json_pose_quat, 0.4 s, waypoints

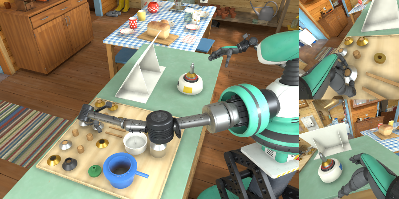R 612 -72 139, -28 71 -65, 92 39 4, 96, tips 15 -12 123, 21 106 124, 4 106 125, -13 107 122, -28 104 102. L 447 702 15, -1 -20 -98, -100 -8 2, 32, tips 15 -14 109, 16 -77 108, 6 -43 69, -10 -41 62, -21 -40 56. Base. Camera -423 748 858, 73 -27 -63, -35 -94 0
{"right": {"position": [0.612, -0.072, 0.139], "rotation": [0.339, -0.495, -0.762, -0.244], "gripper": 0.096, "thumb": [0.015, -0.012, 0.123], "index": [0.021, 0.106, 0.124], "middle": [0.004, 0.106, 0.125], "ring": [-0.013, 0.107, 0.122], "little": [-0.028, 0.104, 0.102]}, "left": {"position": [0.447, 0.702, 0.015], "rotation": [0.078, 0.733, -0.672, 0.067], "gripper": 0.032, "thumb": [0.015, -0.014, 0.109], "index": [0.016, -0.077, 0.108], "middle": [0.006, -0.043, 0.069], "ring": [-0.010, -0.041, 0.062], "little": [-0.021, -0.040, 0.056]}, "base": [0.000, 0.000, 0.000]}

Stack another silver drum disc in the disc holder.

{"left": {"position": [0.448, 0.701, 0.017], "gripper": 0.017, "thumb": [0.015, -0.023, 0.108], "index": [0.017, -0.068, 0.106], "middle": [0.006, -0.044, 0.067], "ring": [-0.010, -0.041, 0.060], "little": [-0.021, -0.041, 0.054]}}
